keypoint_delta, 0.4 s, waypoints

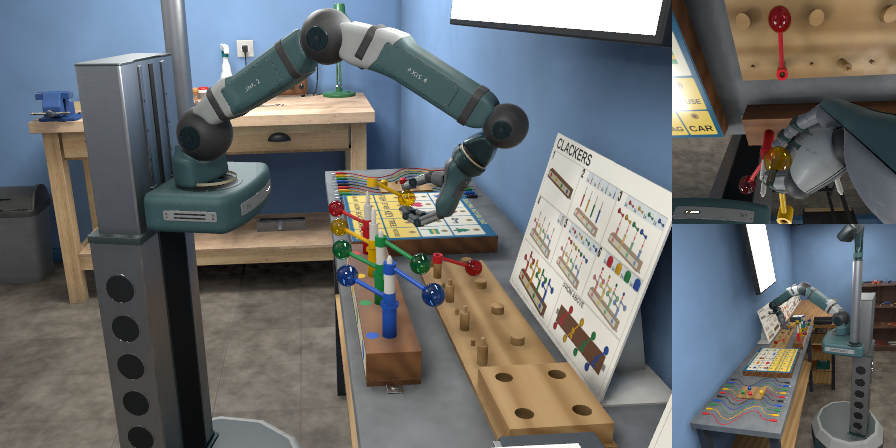R 129 367 1230, -78 20 59, -1 94 -34, 26, tips 15 26 124, 24 66 126, 6 66 125. Base. Camera 541, -1 32 95, 100 2 0

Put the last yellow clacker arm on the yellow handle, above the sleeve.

R510492459470511449483486477t503527491i498484495m500487495 B500500500
